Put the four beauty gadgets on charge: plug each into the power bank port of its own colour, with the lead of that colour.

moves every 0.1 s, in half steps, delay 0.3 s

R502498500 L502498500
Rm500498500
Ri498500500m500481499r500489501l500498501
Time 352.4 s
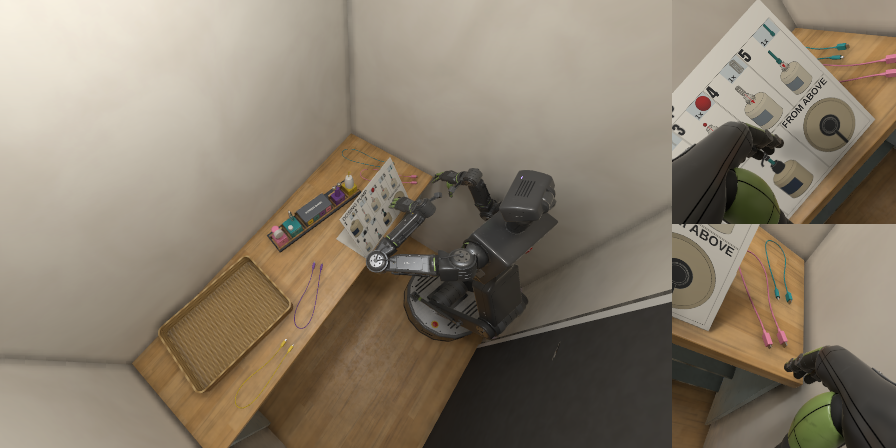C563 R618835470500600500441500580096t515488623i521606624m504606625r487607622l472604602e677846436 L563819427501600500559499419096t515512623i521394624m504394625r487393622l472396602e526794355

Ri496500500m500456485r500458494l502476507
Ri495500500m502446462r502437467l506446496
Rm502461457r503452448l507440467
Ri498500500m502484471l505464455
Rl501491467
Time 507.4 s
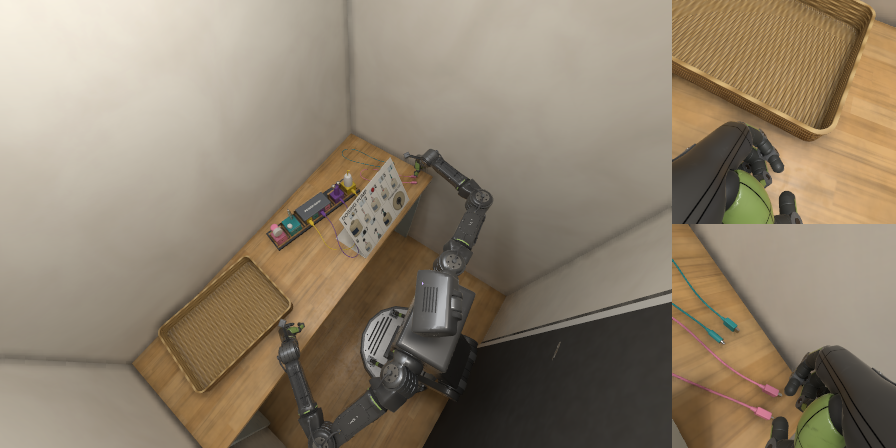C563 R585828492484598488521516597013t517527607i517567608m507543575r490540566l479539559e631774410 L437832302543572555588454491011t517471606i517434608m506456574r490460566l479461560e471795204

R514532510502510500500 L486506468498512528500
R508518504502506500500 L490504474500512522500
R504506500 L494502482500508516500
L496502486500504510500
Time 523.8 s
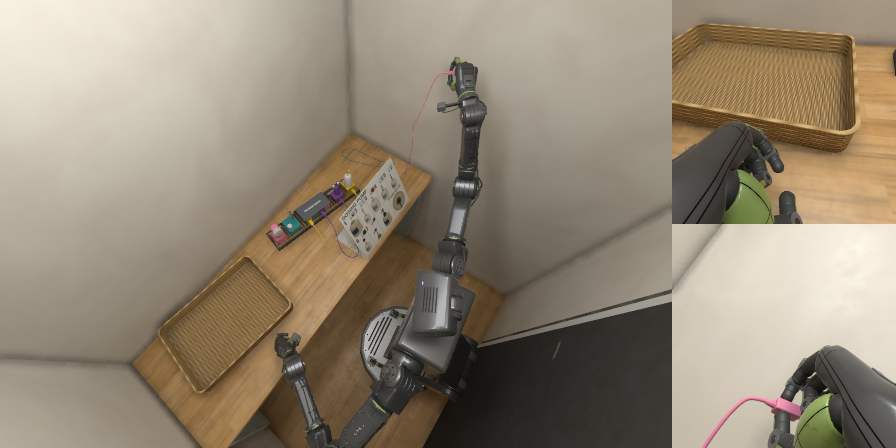C563 R595686498485547587511413548002t517534607i519556608m507545562r490543556l478542551e613754416 L431835291524584549596486476011t517471606i517434608m506456574r490460566l479461560e478789193

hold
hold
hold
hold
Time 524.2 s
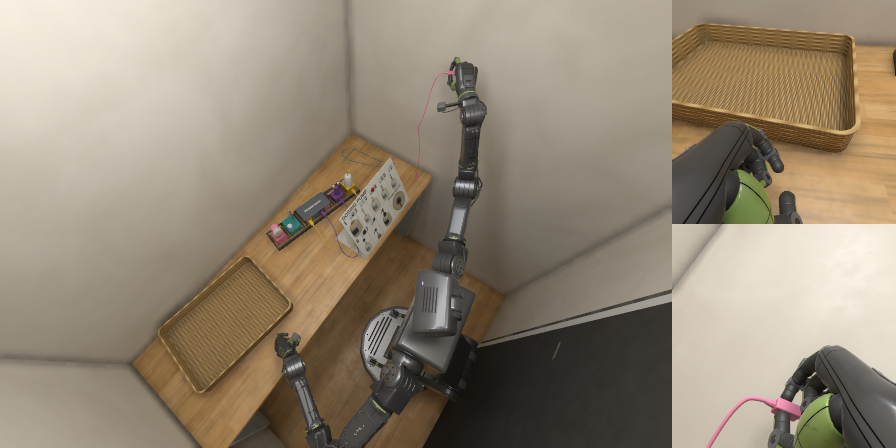C563 R595686498485547587511413548002t517534607i519556608m507545562r490543556l478542551e613754416 L431835291524584549596486476011t517471606i517434608m506456574r490460566l479461560e478789193

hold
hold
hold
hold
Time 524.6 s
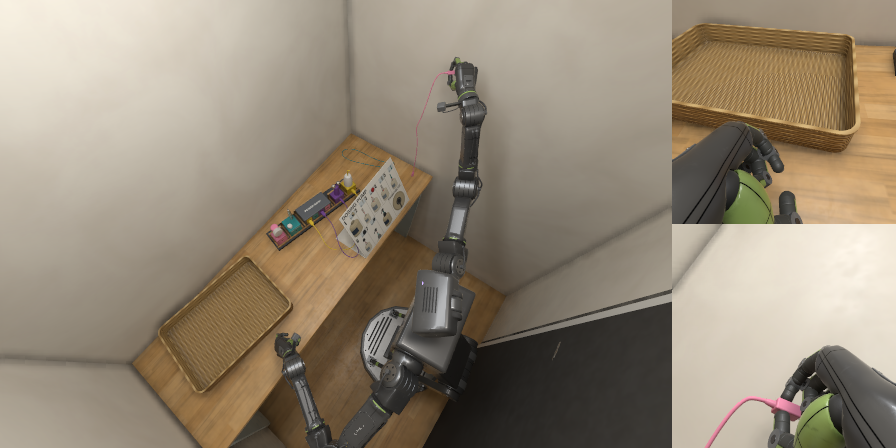C563 R595686498485547587511413548002t517534607i519556608m507545562r490543556l478542551e613754416 L431835291524584549596486476011t517471606i517434608m506456574r490460566l479461560e478789193

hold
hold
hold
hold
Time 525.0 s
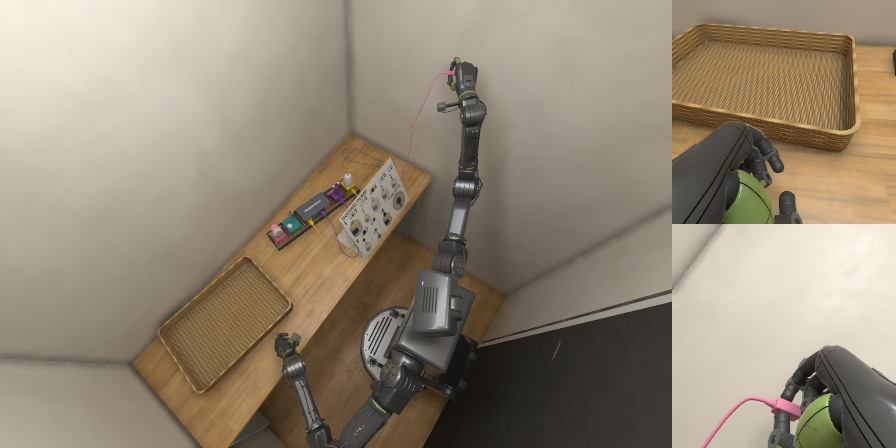C563 R595686498485547587511413548002t517534607i519556608m507545562r490543556l478542551e613754416 L431835291524584549596486476011t517471606i517434608m506456574r490460566l479461560e478789193

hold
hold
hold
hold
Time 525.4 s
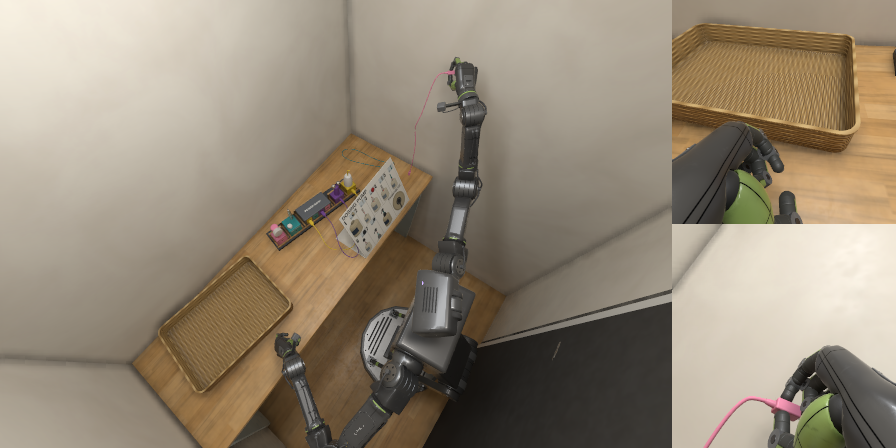C563 R595686498485547587511413548002t517534607i519556608m507545562r490543556l478542551e613754416 L431835291524584549596486476011t517471606i517434608m506456574r490460566l479461560e478789193

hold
R496494498
R488492502
R474488506502498500500
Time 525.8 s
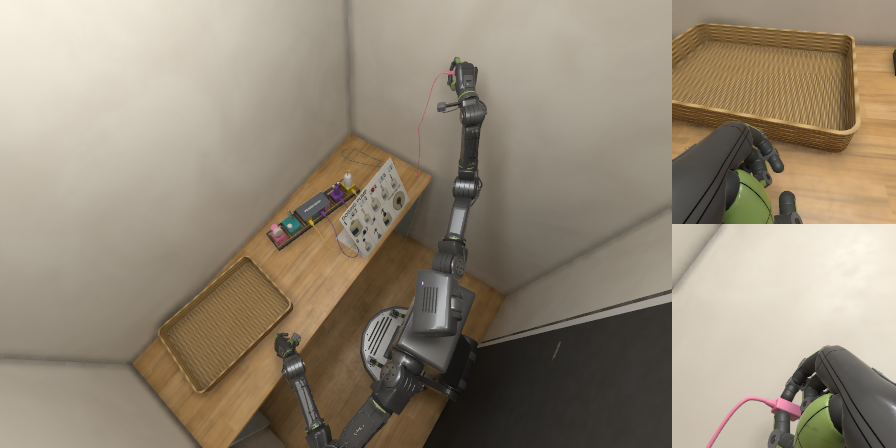C563 R595686498485547587511413548002t517534607i519556608m507545562r490543556l478542551e613754416 L431835291524584549596486476011t517471606i517434608m506456574r490460566l479461560e478789193

R462484508504498500500
R452480510506498498500
R444476512506498498500
R438476514506498500500
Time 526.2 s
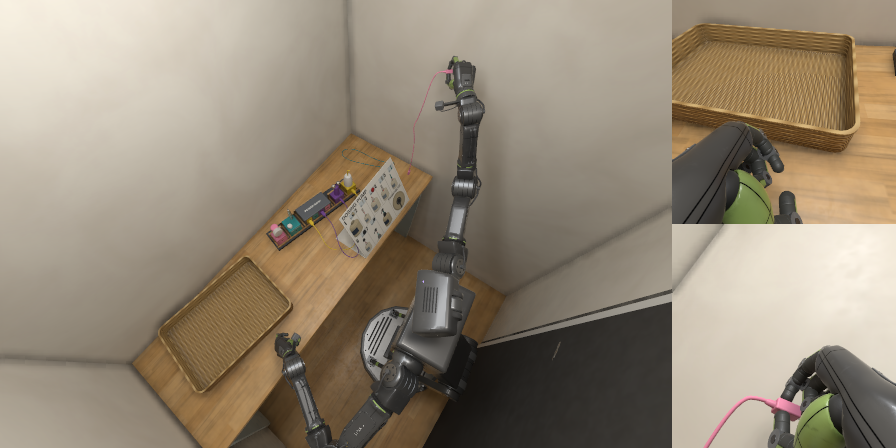C563 R592685500484546587511413548002t517534607i518556608m507545562r490543556l478542551e611752416 L432835291524584549596486476011t517471606i517434608m506456574r490460566l479461560e478789193

R436476510506496500500
R428476502506494498500e466476498
R420476492504494500500
R414476480504492500500
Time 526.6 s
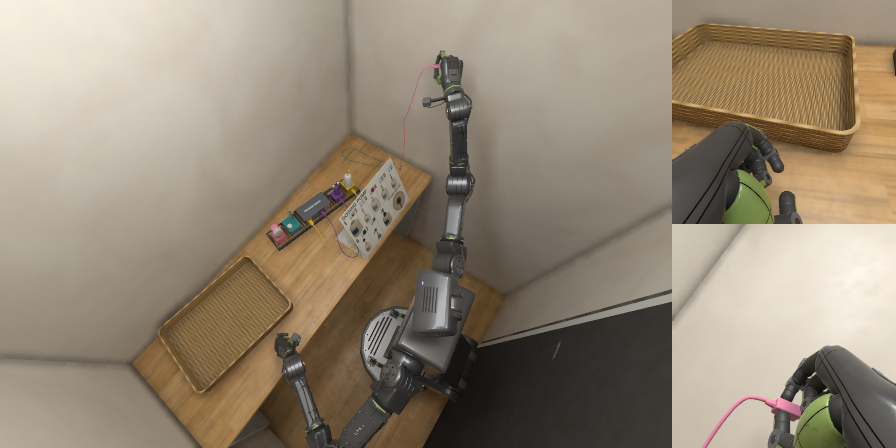C563 R580681503483543589509411545002t517534607i519556608m507545562r490543556l478542551e603748417 L431835291524584549596486476011t517471606i517434608m506456574r490460566l479461560e478789193

R408478468504490500500
R410480456504490498500
R414482446502490498500t502513495
R420484434502488498500e478492496
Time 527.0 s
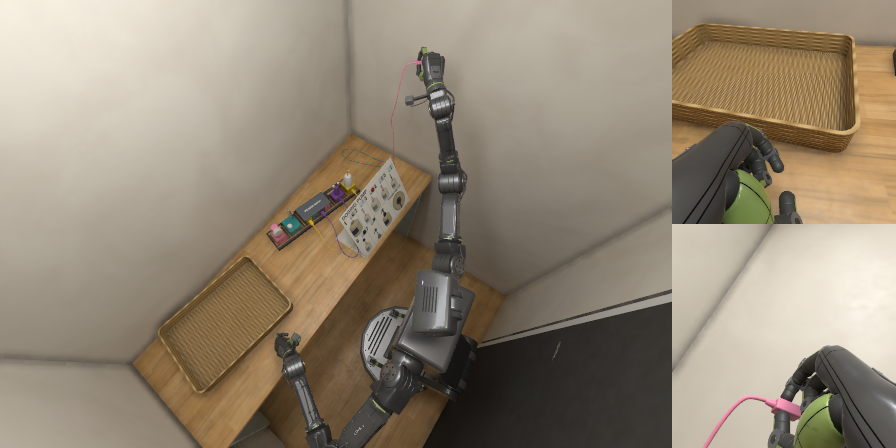C563 R563676502479541589507410543002t517534607i519556608m507545562r490543556l478542551e595743416 L431835291524584549596486476011t517471606i517434608m506456574r490460566l479461560e478789193

R424484428502488498500e482492496
R426482424502488498500e478490494
R422484424502488498500
R422486426504486498500
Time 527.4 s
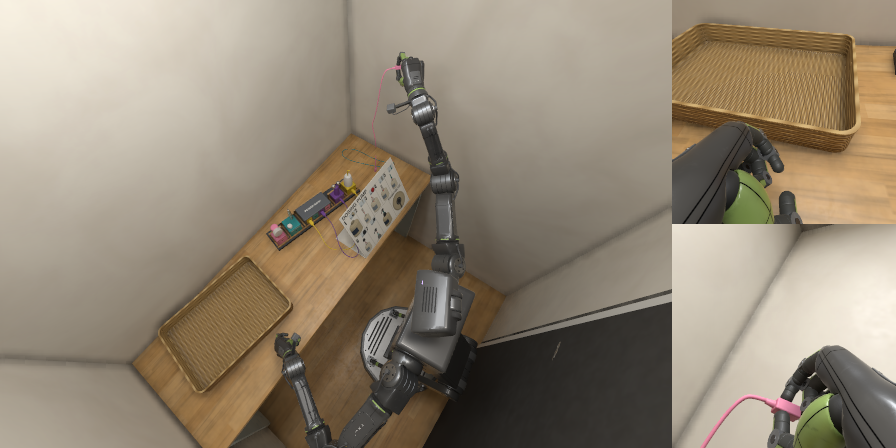C563 R543673492473539588502409541002t518534607i519556608m507545562r490543556l478542551e589742416 L431835291524584549596486476011t517471606i517434608m506456574r490460566l479461560e478789193

R422488428504482500500
R424494432502480500500
R422496432504476502500e476498496
R424496434504474502500e478496496
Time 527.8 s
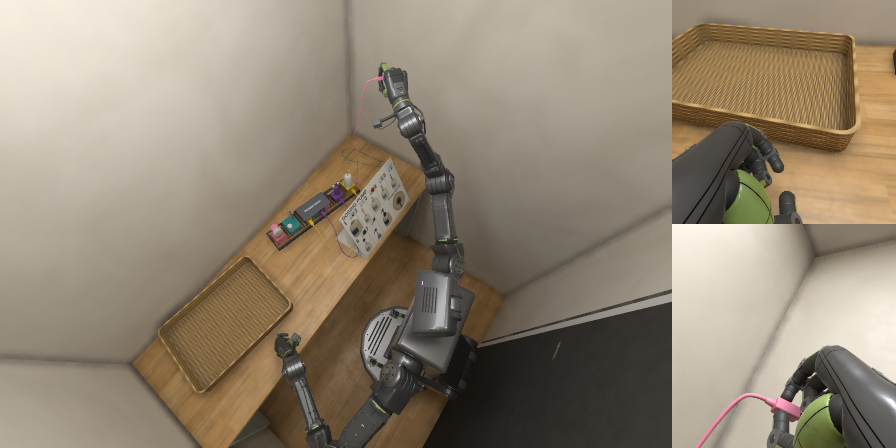C563 R526670476466537586497408539002t518533607i519556608m507545562r490543556l478542551e583739414 L431835291524584549596486476011t517471606i517434608m506456574r490460566l479461560e478789193

R422498434504474502500e472498494
R422498434504474502500e468500494
R420500434504474504500e466500492
R422498434504474504500
